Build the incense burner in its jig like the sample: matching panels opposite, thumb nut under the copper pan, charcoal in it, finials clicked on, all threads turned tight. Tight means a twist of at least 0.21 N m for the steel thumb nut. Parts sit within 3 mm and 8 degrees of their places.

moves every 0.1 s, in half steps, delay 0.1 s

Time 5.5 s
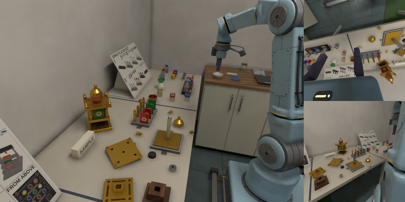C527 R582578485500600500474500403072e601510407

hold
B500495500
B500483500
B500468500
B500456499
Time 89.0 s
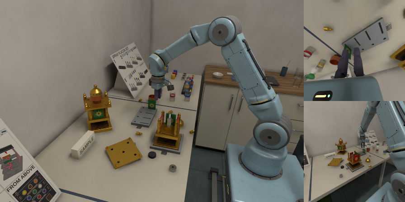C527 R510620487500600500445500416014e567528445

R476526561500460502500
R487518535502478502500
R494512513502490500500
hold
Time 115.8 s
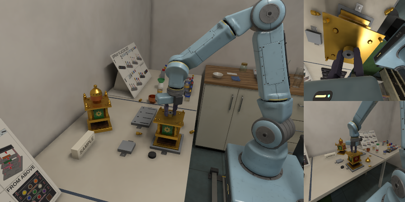C527 R527612434498600500598502520025e592511429

R498502488500598502500
R495502489500600502500
R495502491500598502500
R493502491500598502500
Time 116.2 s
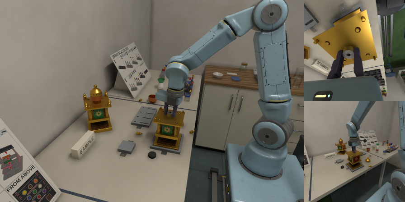C527 R526612432498600501585502447025e591511424

R491502493500602502500
R491502495500600500500e488502496
R490502497500604500500e488502498
R490502499500602500500
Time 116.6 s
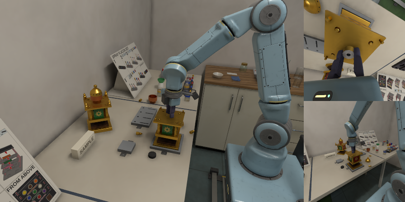C527 R524612430500600502526502403025e589511422

R490502501500606500500
R492502503500606500500
R493502505500606500500
R493502507500608500500
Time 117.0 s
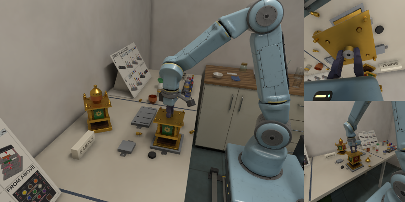C527 R522612431501600502451502413025e586512421

R495502507500610500500
R497502510500610500500
R501502510500612500500
R503502510500614500500
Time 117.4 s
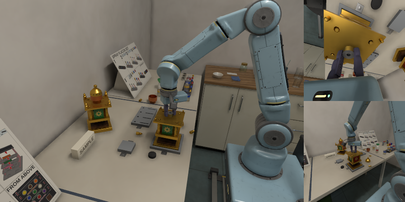C527 R520612433502600500403502477025e584512419

R505502509500614500500
R507502507500612500500
R509502507500610500500
R509502505500610500500
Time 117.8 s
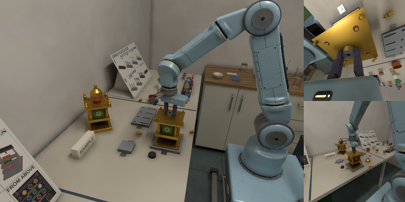C527 R521612435501600499418501558025e583512417

R512502502500606500500
R512502500500606500500e507498495
R512502498500602500500
R511502495500600500500
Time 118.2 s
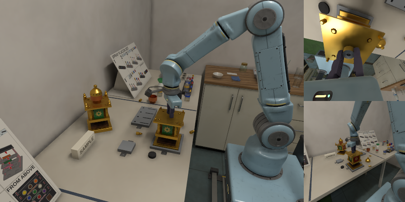C527 R523612437500600498486501599025e584512415

R506502497498566500500
R503502496498526500511
hold
hold
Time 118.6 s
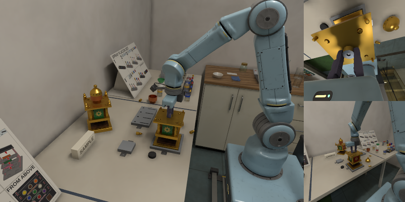C527 R525612436499600499535502594025e585511413

R500502498500498500500
hold
R500500500500494500500
R500500502498486500500
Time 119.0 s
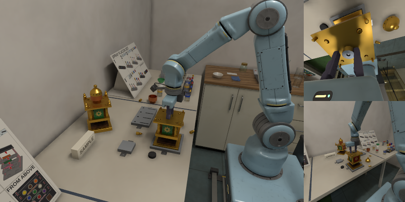C527 R525612436499600499535501593036e585511413

R495498505498456500500
R491498505500422500500
R488500500500404500500
R486500498500398500500
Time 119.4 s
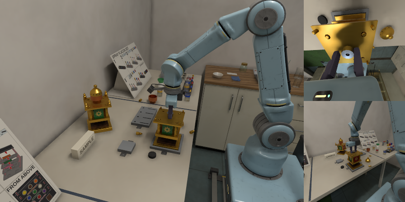C527 R524612437500600498503502600036e585512414

R484500496500394500500
R487500492500390500500
R489500489500388500500
R492502487500388500500
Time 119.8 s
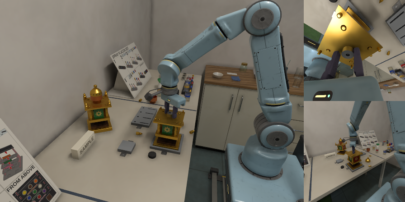C527 R521612436501600499431502572036e583512417

R494502487500392500500
R496500485500392500500
R500500484500390500500
R506500487500390500500
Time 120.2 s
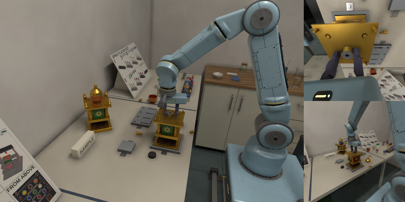C527 R519612433501600500400501496036e583513419

R508500487500390500500
R510500487502390500500
R511500489502390500500
R513500494500394500500e517498512
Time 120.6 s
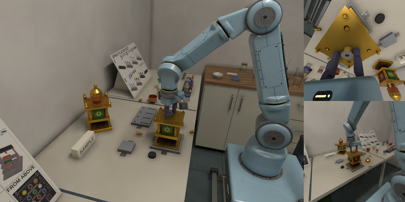C527 R521612430501600502436502423036e585512420

R515498496500396500500e517498512
R514498500500400500500
R514500500500400500500
R514502504500402500500
